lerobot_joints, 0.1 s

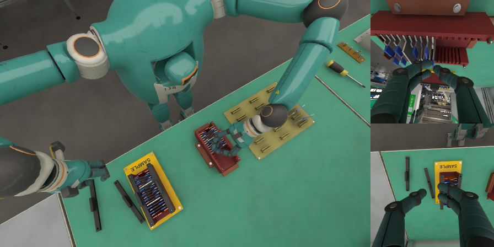R joints 80 104 -53 117 112 -98 -54, 342 -389 236, 0 0 -100, 0 100 0, 21, tips 0 -20 145, 12 18 147, -12 18 147. L joints 105 50 -106 98 -38 35 32, 440 -10 85, -11 -63 -77, 99 -8 -7, 2, tips 0 10 145, 12 -9 146, -12 -9 147. Torso joints 482. Base. Camera 500 -175 713, -32 17 -93, 53 85 -3
{"right_j1.pos": 79.5, "right_j2.pos": 103.7, "right_j3.pos": -52.9, "right_j4.pos": 116.5, "right_j5.pos": 111.9, "right_j6.pos": -97.6, "right_j7.pos": -53.6, "right_grip.pos": 17, "right_thumb_x.pos": 0.0, "right_thumb_y.pos": -20.0, "right_thumb_z.pos": 145.4, "right_index_x.pos": 11.5, "right_index_y.pos": 18.4, "right_index_z.pos": 146.7, "right_middle_x.pos": -11.5, "right_middle_y.pos": 18.4, "right_middle_z.pos": 146.7, "left_j1.pos": 105.3, "left_j2.pos": 50.3, "left_j3.pos": -105.9, "left_j4.pos": 98.2, "left_j5.pos": -37.6, "left_j6.pos": 35.3, "left_j7.pos": 32.4, "left_grip.pos": 2, "left_thumb_x.pos": 0.0, "left_thumb_y.pos": 10.3, "left_thumb_z.pos": 145.2, "left_index_x.pos": 11.5, "left_index_y.pos": -9.1, "left_index_z.pos": 146.5, "left_middle_x.pos": -11.5, "left_middle_y.pos": -9.0, "left_middle_z.pos": 146.6, "t1.pos": 481.6, "forward.pos": 0.0, "left.pos": 0.0, "turn_left.pos": 0.0}

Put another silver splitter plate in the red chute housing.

{"right_j1.pos": 79.5, "right_j2.pos": 103.7, "right_j3.pos": -52.9, "right_j4.pos": 116.5, "right_j5.pos": 111.9, "right_j6.pos": -97.5, "right_j7.pos": -53.6, "right_grip.pos": 17, "right_thumb_x.pos": 0.0, "right_thumb_y.pos": -19.9, "right_thumb_z.pos": 145.0, "right_index_x.pos": 11.5, "right_index_y.pos": 19.0, "right_index_z.pos": 146.2, "right_middle_x.pos": -11.5, "right_middle_y.pos": 19.0, "right_middle_z.pos": 146.2, "left_j1.pos": 106.2, "left_j2.pos": 50.8, "left_j3.pos": -105.7, "left_j4.pos": 98.5, "left_j5.pos": -37.3, "left_j6.pos": 36.1, "left_j7.pos": 32.8, "left_grip.pos": 9, "left_thumb_x.pos": 0.0, "left_thumb_y.pos": 15.0, "left_thumb_z.pos": 145.3, "left_index_x.pos": 11.5, "left_index_y.pos": -14.2, "left_index_z.pos": 146.7, "left_middle_x.pos": -11.5, "left_middle_y.pos": -14.0, "left_middle_z.pos": 146.8, "t1.pos": 481.6, "forward.pos": -0.1, "left.pos": 0.0, "turn_left.pos": 0.0}
